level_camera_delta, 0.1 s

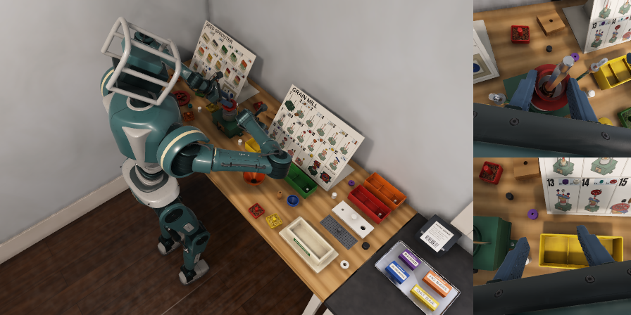R 101 1225 1101, 33 83 45, 81 0 -59, 68. L -40 1199 1259, 70 71 11, 15 0 -99, 43. Base. Camera 1371, 0 79 61, 100 0 0

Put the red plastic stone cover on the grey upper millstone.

R500500500 L499518500500500500490 B500500500
